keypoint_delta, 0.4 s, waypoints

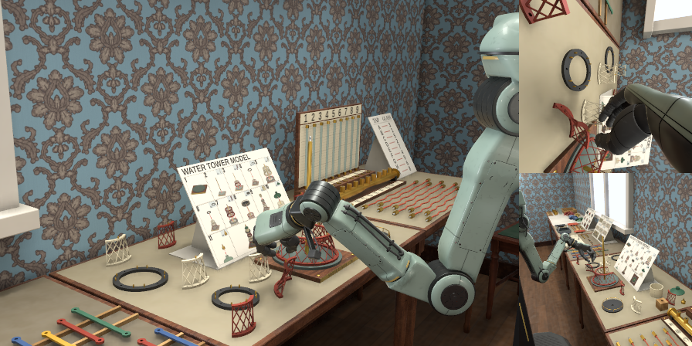R 56 480 1284, 22 65 73, -97 7 23, 23, tips 19 35 149, 31 77 150, 8 77 150, -13 49 79. Base. Camera 1348, 0 22 98, 100 -1 0

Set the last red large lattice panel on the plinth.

R504524482506478514507480515t500499500m500499500r500500500 B499500500
